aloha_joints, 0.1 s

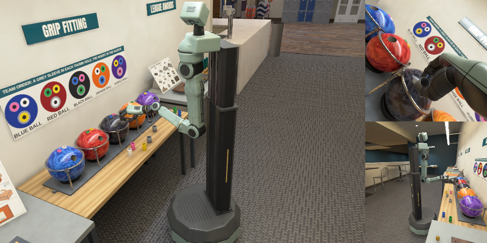R joints 54 -10 119 47 -43 -65, 481 -338 211, 52 -46 -72, 79 -4 61, 29, tips 19 31 148, 30 80 150, 7 80 149, -14 51 67. Torso joints 660. Base. Camera 552 1426 1100, -24 -85 -48, -96 29 -4
[0.945, -0.173, 2.069, 0.817, -0.751, -1.137, 0.25, 0.019, 0.031, 0.148, 0.030, 0.080, 0.150, 0.007, 0.080, 0.149, -0.014, 0.051, 0.067, 0.660, 0.000, 0.000, 0.000]

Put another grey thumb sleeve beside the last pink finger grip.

[0.948, -0.190, 1.985, 1.033, -0.635, -1.392, 0.13, 0.019, 0.032, 0.148, 0.030, 0.079, 0.150, 0.007, 0.079, 0.149, -0.014, 0.051, 0.067, 0.660, 0.000, 0.000, 0.000]
